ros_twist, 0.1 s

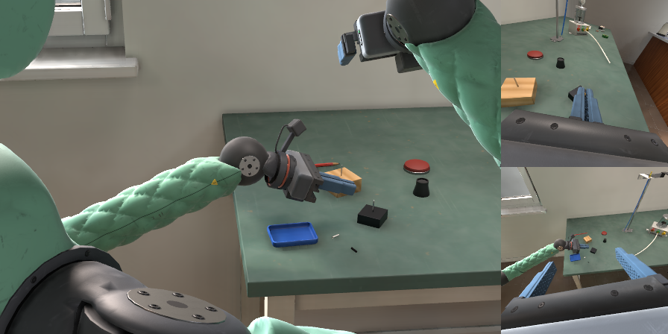R 658 -152 468, 71 51 -49, 64 -75 15, 110. L 961 49 78, 66 -67 -34, -72 -70 0, 3. Camera -284 -576 798, 74 50 -44, 56 -83 0

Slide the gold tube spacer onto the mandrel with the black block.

right_twist: {linear: {x: 0.000, y: -0.001, z: 0.000}, angular: {x: 0.00, y: 0.00, z: 0.00}}
right_gripper: {position: 0.110}
left_twist: {linear: {x: 0.032, y: 0.014, z: 0.017}, angular: {x: -0.01, y: 0.04, z: -0.69}}
left_gripper: {position: 0.000}
